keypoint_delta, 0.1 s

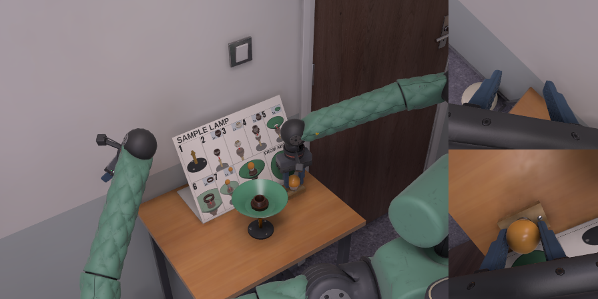R 152 1171 1315, 0 100 0, -95 0 -31, 43. L -392 934 1146, -56 71 42, 46 -15 87, 63. Camera 1220, -4 61 79, 100 7 0

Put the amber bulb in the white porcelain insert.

R501494500490499497508499503 L500500500
